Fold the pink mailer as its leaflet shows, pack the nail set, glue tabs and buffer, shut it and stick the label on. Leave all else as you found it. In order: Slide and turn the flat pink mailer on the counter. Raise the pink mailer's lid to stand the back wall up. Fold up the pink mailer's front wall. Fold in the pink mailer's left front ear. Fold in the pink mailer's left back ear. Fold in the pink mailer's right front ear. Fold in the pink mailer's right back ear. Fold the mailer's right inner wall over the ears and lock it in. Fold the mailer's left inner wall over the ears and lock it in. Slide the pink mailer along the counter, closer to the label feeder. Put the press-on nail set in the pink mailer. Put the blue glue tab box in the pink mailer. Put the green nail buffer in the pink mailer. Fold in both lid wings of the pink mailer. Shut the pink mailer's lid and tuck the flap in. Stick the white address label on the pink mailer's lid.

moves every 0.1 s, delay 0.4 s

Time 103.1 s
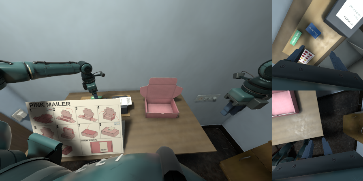C541 R602586307500600500600500507029e632541239 L427613360500600500543500410086e388536298

L466516497500514500500
L477524498500510500500
L487520499500506501500
L494510500
L498503500
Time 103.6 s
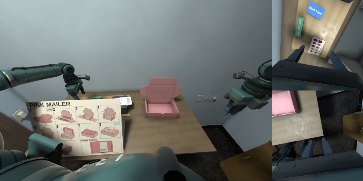C541 R602586307500600500600500507029e632541239 L403615358500600500511500401086e382540289

L500501499500500500500
hold
L500500500
L500503500500500500497
L500518499
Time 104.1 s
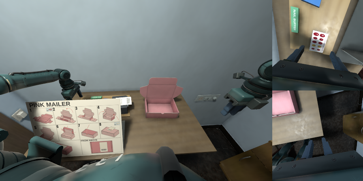C541 R602586307500600500600500507029e632541239 L398622357500600500503500400086e382541289

L501534498
L501539498
L501536499
L500527500
L500518500
L500508500
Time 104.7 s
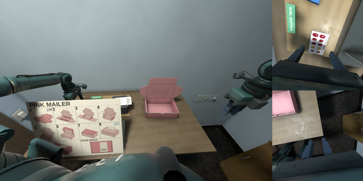C541 R602586307500600500600500507029e632541239 L398632356500600500503500400083e384543292

hold
L500503499500500500492
hold
hold
hold
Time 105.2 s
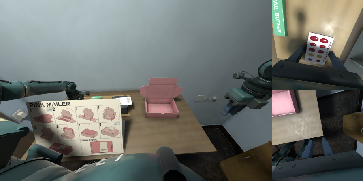C541 R602586307500600500600500507029e632541239 L398642357500600500503500400083e386546295

L500503500500500500491
hold
hold
hold
L500503500500500500496
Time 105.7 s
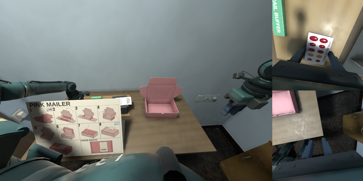C541 R602586307500600500600500507029e632541239 L398642356500600500503500400072e386546295

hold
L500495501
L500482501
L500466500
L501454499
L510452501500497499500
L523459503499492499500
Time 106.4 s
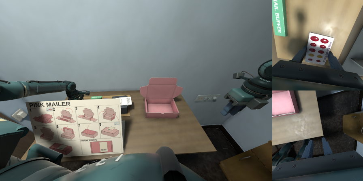C541 R602586307500600500600500507029e632541239 L398639356500600500503500400069e385545293

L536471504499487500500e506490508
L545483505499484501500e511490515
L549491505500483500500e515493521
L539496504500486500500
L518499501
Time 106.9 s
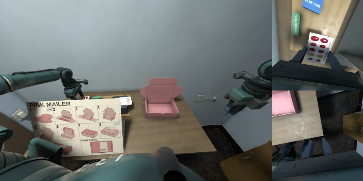C541 R602586307500600500600500507029e632541239 L407617357500600500514500401065e383540290

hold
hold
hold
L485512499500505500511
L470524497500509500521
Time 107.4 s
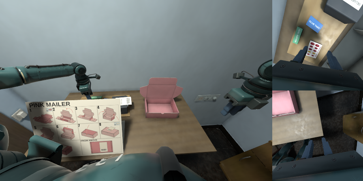C541 R602586307500600500600500507029e632541239 L422615359500600500532500405065e387538297

L465528496500510500500
L470524497500510500500
L481516498500507500500
L491508499
L496503500500501500500
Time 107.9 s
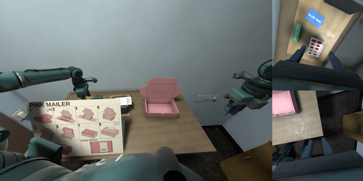C541 R602586307500600500600500507029e632541239 L413623358500600500522500402086e385541294

hold
hold
hold
L501514500500500500497
L500529500
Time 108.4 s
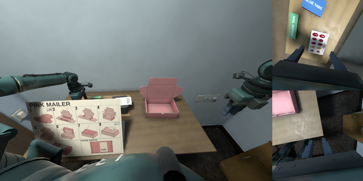C541 R602586307500600500600500507029e632541239 L407627357500600500515500401086e384542293

L500532500
L500526500
L500519500e506503507
L500513500
hold
L500504499500501500492
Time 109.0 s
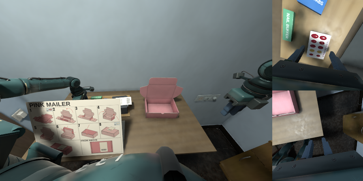C541 R602586307500600500600500507029e632541239 L407638357500600499515500401083e387546296

hold
hold
hold
L500503499500500500491
hold
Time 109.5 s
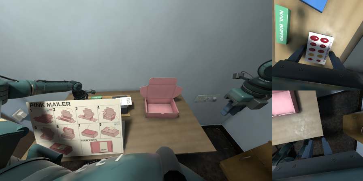C541 R602586307500600500600500507029e632541239 L407642358500600500515500401079e388546298

hold
hold
hold
hold
L499501500
